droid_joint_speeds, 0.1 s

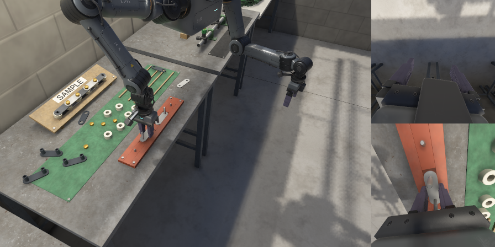R joints 25 114 -83 130 -32 -13 -1, 137 -500 884, 0 0 -100, -98 -21 0, 29. L joints 17 -2 -7 84 0 -101 7, 526 186 823, 0 0 -100, 0 -100 0, 94. Torso joints 468. Base. Camera 729 -1031 1726, -42 57 -71, 80 60 2

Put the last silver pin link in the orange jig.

[0.00, -0.03, 0.00, 0.00, 0.00, -0.02, 0.01, 1.00, 0.00, 0.00, 0.00, 0.00, 0.00, 0.00, 0.00, 0.00, -0.001, 0.000, 0.000, 0.00]
